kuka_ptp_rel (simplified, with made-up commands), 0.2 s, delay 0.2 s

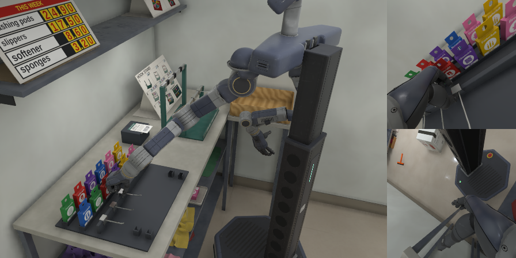R joints -18 -16 -14 90 -15 -109 -73, 147 -228 -22, -10 -90 -43, -49 42 -76, 96, tips 15 -12 123, 21 106 124, 4 106 125, -13 107 122, -28 104 102. L joints 29 49 82 69 -12 -73 -81, 338 634 58, 0 1 -100, -90 -43 0, 5, tips 15 -32 124, 16 -60 126, 6 -44 66, -10 -41 58, -21 -40 53. Torso joints 672. Base. Camera -536 1167 944, 58 -64 -51, -74 -68 1

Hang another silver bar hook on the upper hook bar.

L: PTP_REL {A1 -3.29, A2 0.02, A3 0.05, A4 4.46, A5 -0.22, A6 -2.38, A7 1.63}
L: GRIP(0.0)
L: SET_middle({middle_x 0.1, middle_y -1.1, middle_z -1.4})
L: SET_ring({ring_x 0.1, ring_y -0.9, ring_z -1.4})
